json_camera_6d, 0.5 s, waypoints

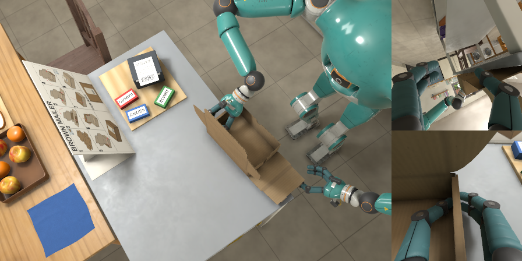R 65 -17 1299, -60 67 43, -61 -74 30, 6, tips 0 -13 145, 12 11 146, -12 10 146. L 404 169 1258, -69 -28 66, -71 44 -55, 68, tips 0 43 146, 12 -42 146, -12 -42 147. Base. Camera 2018, -8 -36 -93
{"right": {"position": [0.065, -0.017, 1.299], "rotation": [-0.520, 0.083, -0.850, -0.606, -0.737, 0.299], "gripper": 0.006, "thumb": [0.000, -0.013, 0.145], "index": [0.012, 0.011, 0.146], "middle": [-0.012, 0.010, 0.146]}, "left": {"position": [0.404, 0.169, 1.258], "rotation": [0.142, 0.852, 0.504, -0.706, 0.444, -0.551], "gripper": 0.068, "thumb": [0.000, 0.043, 0.146], "index": [0.012, -0.042, 0.146], "middle": [-0.012, -0.042, 0.147]}, "base": [0.000, 0.000, 0.000]}

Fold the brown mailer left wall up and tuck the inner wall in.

{"right": {"position": [0.065, -0.013, 1.313], "rotation": [-0.486, 0.051, -0.872, -0.599, -0.746, 0.290], "gripper": 0.003, "thumb": [0.000, -0.012, 0.145], "index": [0.012, 0.009, 0.146], "middle": [-0.012, 0.007, 0.146]}, "left": {"position": [0.360, 0.165, 1.198], "rotation": [0.136, 0.919, 0.371, -0.764, 0.336, -0.551], "gripper": 0.051, "thumb": [0.000, 0.035, 0.146], "index": [0.012, -0.033, 0.146], "middle": [-0.012, -0.033, 0.147]}, "base": [0.000, 0.000, 0.000]}
